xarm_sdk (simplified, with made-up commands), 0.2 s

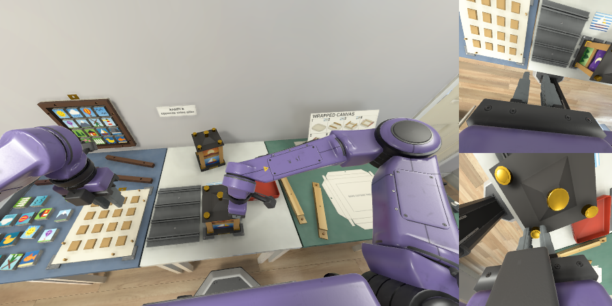R 331 -59 182, 0 0 -100, 97 -26 0, 20. L 350 290 302, 0 0 -100, 1 -100 0, 26. Base. Camera 129 -9 704, 67 -8 -74, -11 -99 0
right.set_servo_cartesian([330.6, -59.0, 182.4, -179.9, 0.0, 75.2])
right.set_gripper_position(181)
left.set_servo_cartesian([349.5, 290.2, 301.9, 179.8, 0.0, 0.4])
left.set_gripper_position(231)
base.move(0.0, 0.0, 0.0)

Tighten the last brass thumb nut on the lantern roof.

right.set_servo_cartesian([330.8, -58.7, 183.4, -179.9, 0.0, 74.3])
right.set_gripper_position(317)
left.set_servo_cartesian([349.4, 290.3, 301.9, 179.8, 0.0, 0.4])
base.move(-0.1, 0.0, 0.0)
